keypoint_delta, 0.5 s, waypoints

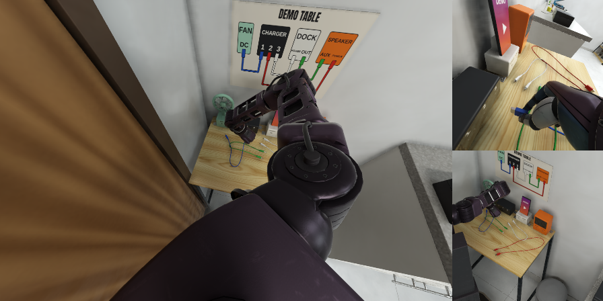R 107 655 455, -6 92 38, 88 23 -41, 0, tips 13 32 104, 13 47 106, 5 38 53, -8 34 48, -18 35 43. Base. Head -42 60. Camera 1560, 0 87 49, 100 0 0

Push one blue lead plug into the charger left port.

R540509500393451501380468497t504524488i505476488m500500500r500501499l500500500 B500500500 E501500
